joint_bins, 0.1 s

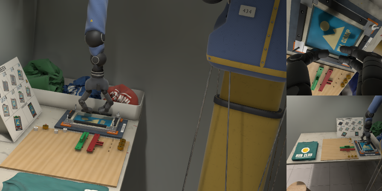R joints 25 103 -95 120 -23 -13 -31, 165 -667 79, -4 6 -100, -60 80 7, 27, tips 0 -25 158, 15 24 160, -15 24 160. Torso joints 946. Camera 2032 233 803, -90 -33 -28, -38 91 15

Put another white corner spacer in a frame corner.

132 124 136 121 116 133 139 45 128 128 128 128 128 128 128 128 128 128
